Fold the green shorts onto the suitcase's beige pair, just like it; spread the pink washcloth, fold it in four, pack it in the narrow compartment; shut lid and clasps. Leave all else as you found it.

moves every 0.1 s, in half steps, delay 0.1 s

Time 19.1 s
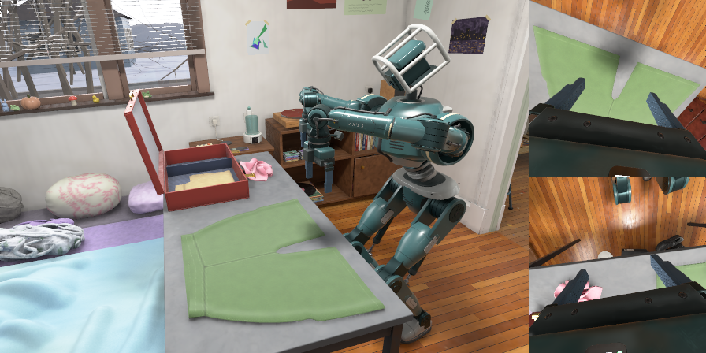C524 R546631601500600499535499406110e554587675 L539621490500600500536500407110e610576468

hold
B501501500
B503504502
B507509504
B510514506
B514518507
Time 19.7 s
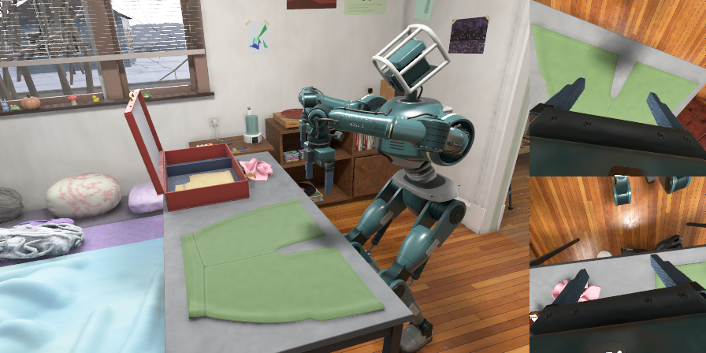C524 R545631598500600499536499407110e553587673 L539621488500600500537500407110e610576465

B517522509
B519525510
B521528512
B524531513
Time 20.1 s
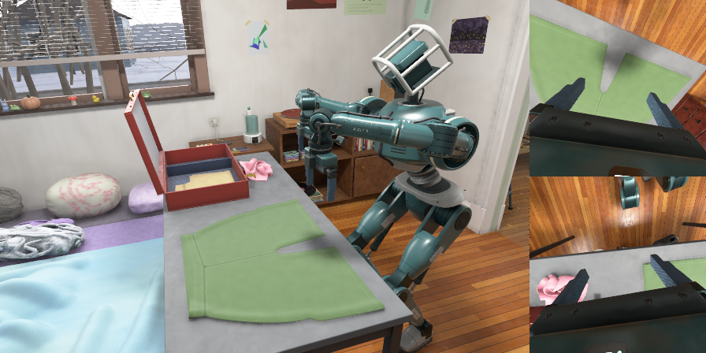C524 R542631585500600499538499408110e548587659 L538621474500600500539500408110e610576454

B526534514
B527536515
B528538516
B529539516
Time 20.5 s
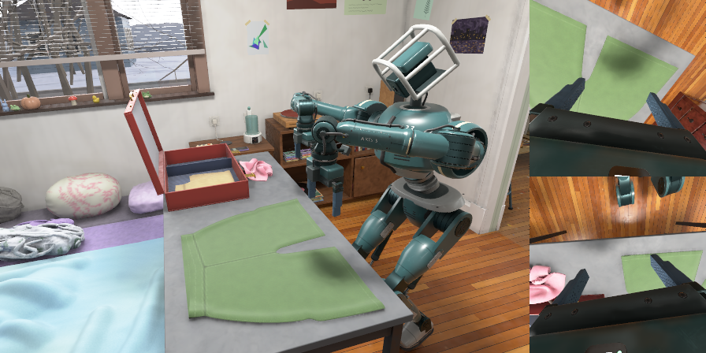C524 R537631563500600499542499409110e540587638 L538621452500600500543500410110e610576435

B529539516
B529538516
B529538516
B528537516
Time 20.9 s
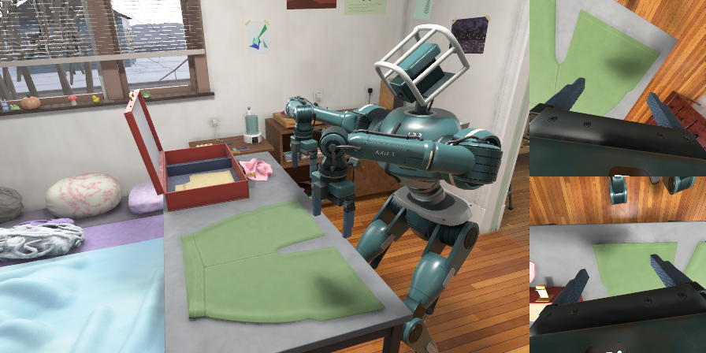C524 R532631538500600499546499411110e531587613 L539621427500600500547500412110e612576413

B526536515
B525533514
B523530512
B521528511
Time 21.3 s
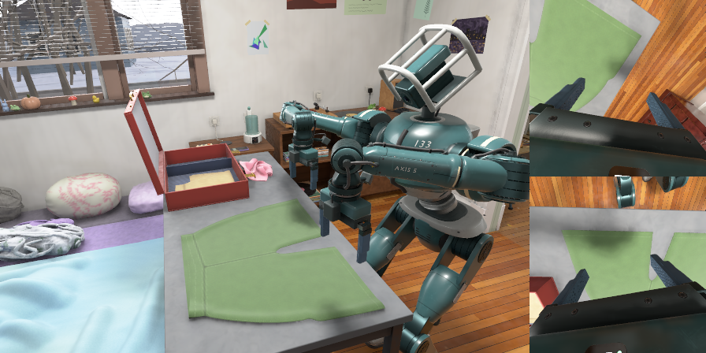C524 R529630514500600499550499413110e525587589 L541621404500600500551500414110e614576393

B518524510
B516520509
B513516507
B509512505
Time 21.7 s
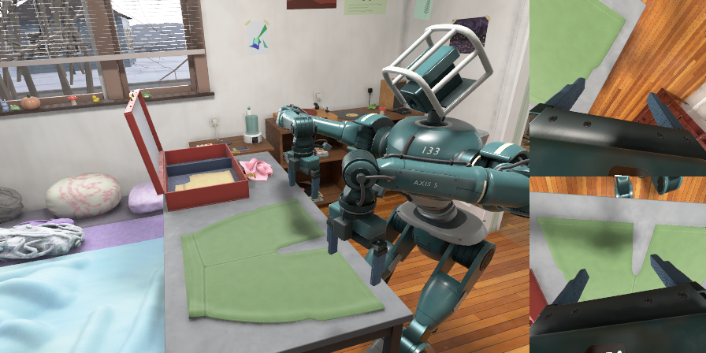C524 R528630499500600499553499415110e521587572 L542621389500600500554500416110e616576380

B505508503
hold
B501501501
B501501501
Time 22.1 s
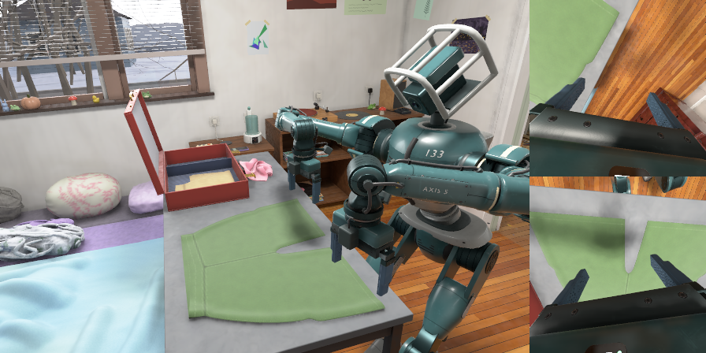C524 R527631492500600499554499416110e520587566 L543621382500600500555500416110e617576375

B502502501
B502503501
B503503501
B503504501
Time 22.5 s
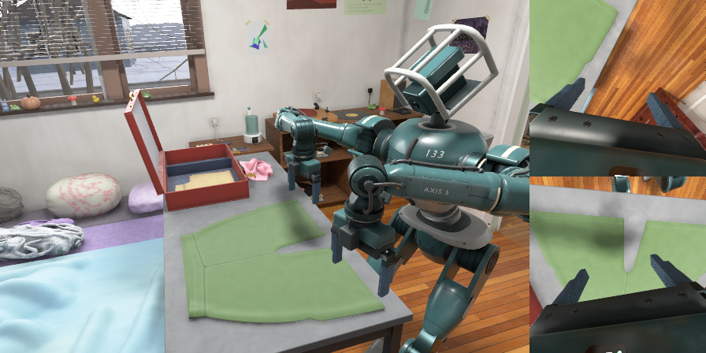C524 R527631491500600499554499416110e520587565 L543621381500600500555500417110e617576374

B504505502
B504505502
B504506503
B505506503
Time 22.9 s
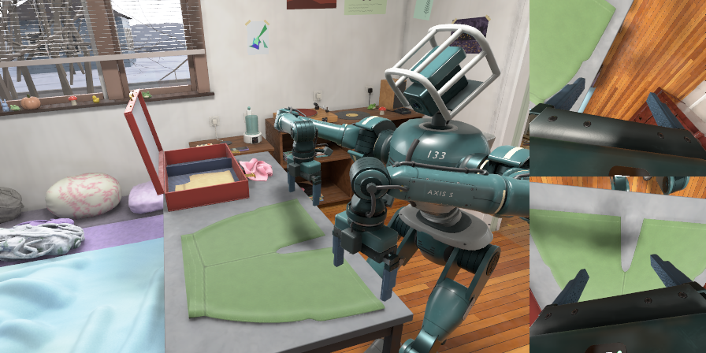C524 R527631488500600499554499416110e519587562 L544621379500600500555500417110e617576371

B505507503
B506507503
B506508503
B506508503
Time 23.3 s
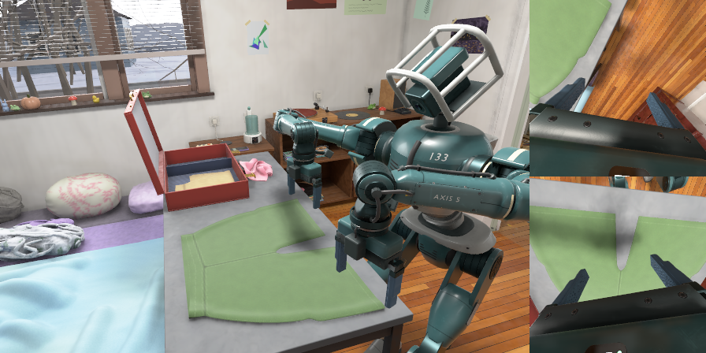C524 R527631483500600499555499417110e518587558 L544621374500600500556500417110e618576368

B506508503
B507508504
B507509504
B507509504
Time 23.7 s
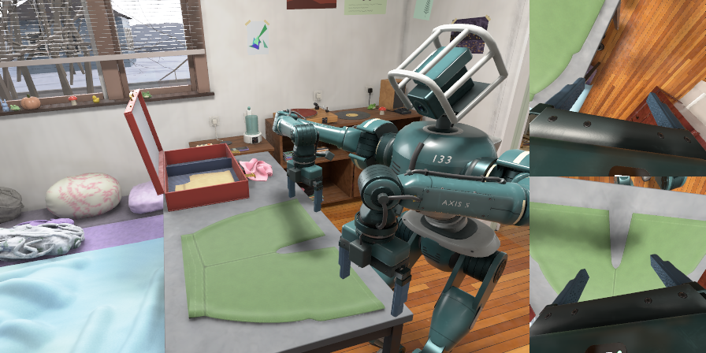C524 R526631478500600499556499417110e517587552 L545621369500600500557500418110e619576363

B506509503
B506509503
B507508504
B507508504
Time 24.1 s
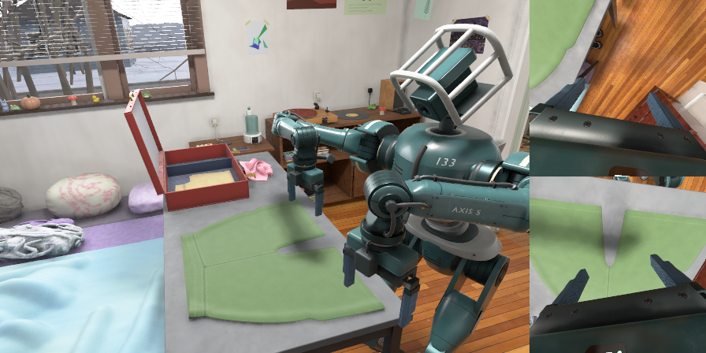C524 R526631472500600499557499418110e516587546 L546621363500600500558500418110e620576358

B506508503
B506508503
B506507503
B505507503
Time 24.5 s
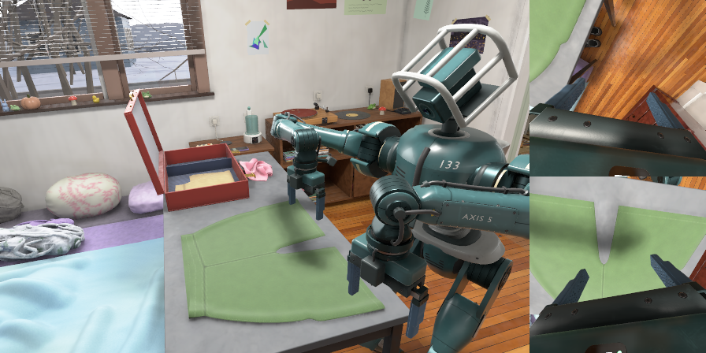C524 R526631467500600499558499418110e515587541 L547621358500600500559500419110e621576354

B504506503
B504506503
B504505502
B504505501
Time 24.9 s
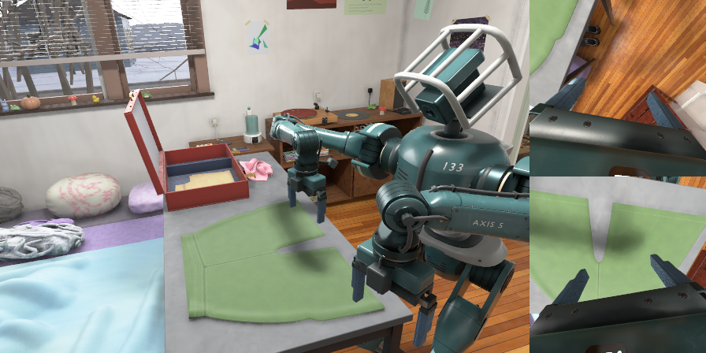C524 R526630462500600499558499419110e515587536 L548621354500600500559500420110e622576350

B503504501
B503503502
B502502502
B501502501
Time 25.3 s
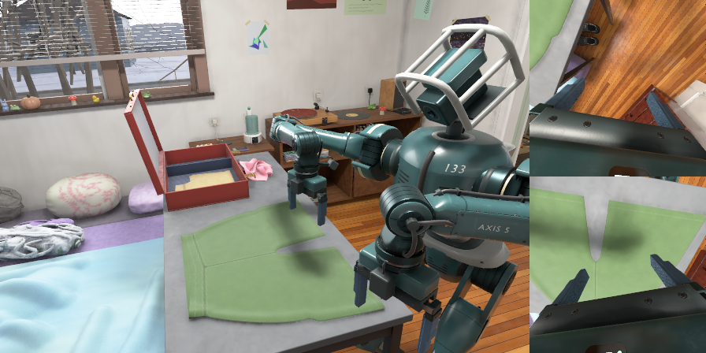C524 R526631460500600499559499419110e514587533 L548621351500600500560500420110e623576348

hold
hold
hold
hold
hold
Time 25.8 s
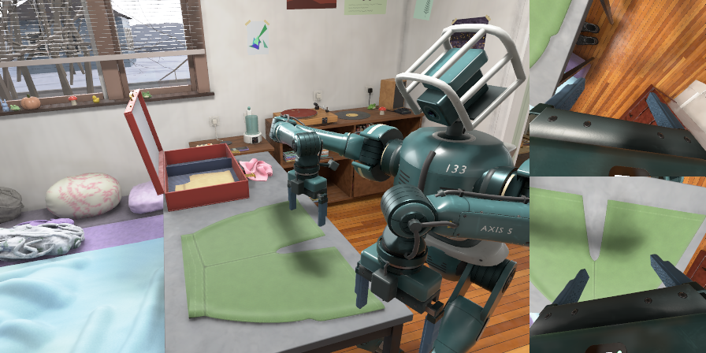C524 R526631459500600499559499419110e514587533 L549621350500600500560500420110e623576348

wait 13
R461502476499504503495 L507506533500504500495
R423504454497508506490 L512514565500508500490
R408508447497510506500 L514520577500510500500
R410508447496510509495 L515520574500508500495
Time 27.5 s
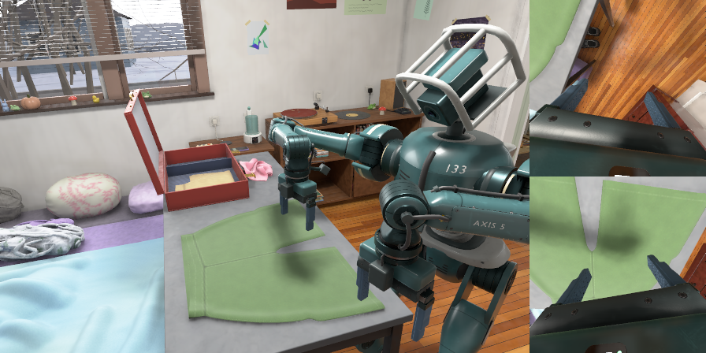C524 R516631453497600498556500417100e513587529 L550623359500600500557500418100e624576347

R414512450496510509500e490500458 L514520573500508500500
R417514451496510509495e491496457 L513522571500510500495
R419516451496510509500 L514526568502510499500
R422516452496510509495 L513526564502510499495
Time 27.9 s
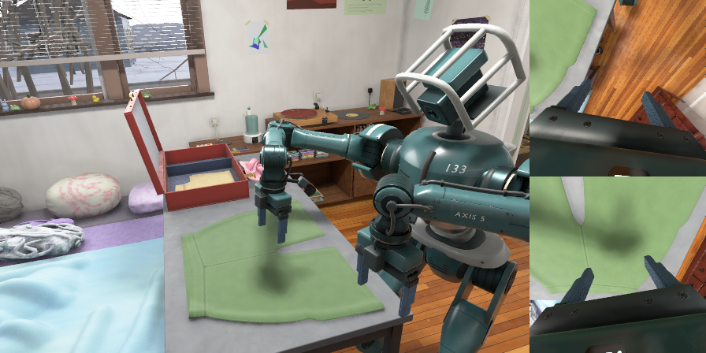C524 R498634442492600496549500413090e511587520 L553628375500600500551500414090e623577347

R427520456495510507500 L511528560500510500500e486500508
R429520460495510507495 L510528559500510500495e484498509
R433522462496510509500 L512528558500508500500
R437522462496510509495 L512530553502508499495
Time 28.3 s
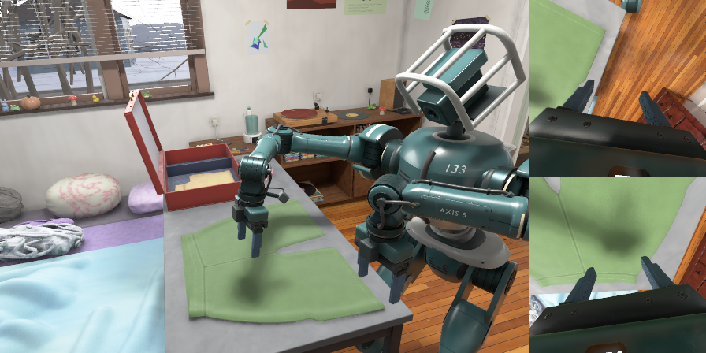C524 R482638433487599494543500410080e509589510 L555634388500600500545500411080e620577349

R440524463496510509500 L510532550502510499500
R444524465496510509495 L509532548500510500495
R448524470496510509500 L510532545500510500500
R452526472496510509497 L509532541500508500496
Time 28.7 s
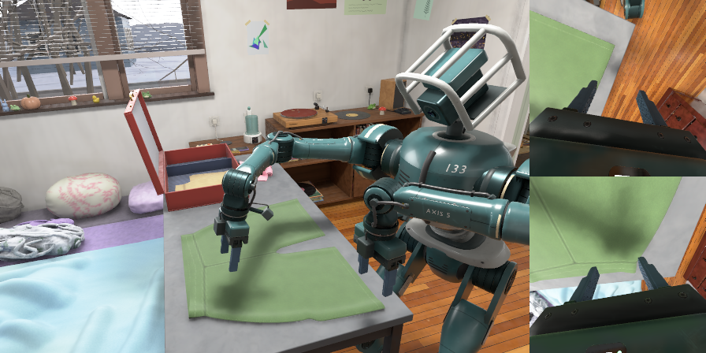C524 R470643426480598493536501407070e509591500 L557641398500600500539500408070e615579351

R456528475497506506500 L508534539500508500500
R458530475499504505496 L510536538500506500497
R461532476497504506500 L508540534503506501500
R465538479499504505497 L507542533503506501496e481512511
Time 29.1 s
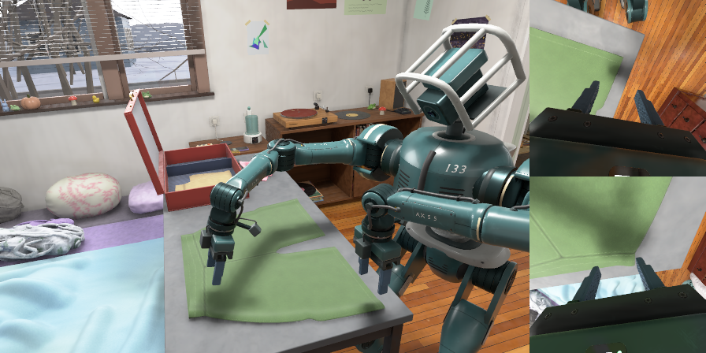C524 R461649420476597492531500405063e510595491 L559648407500600500534499406063e610582353

R468542479499504505500 L506544531500506500500
R469544481499504505496 L507544528500506500497
R472544484499502505500 L505546525500506500500
R476544486499502505500 L505544520500506500500
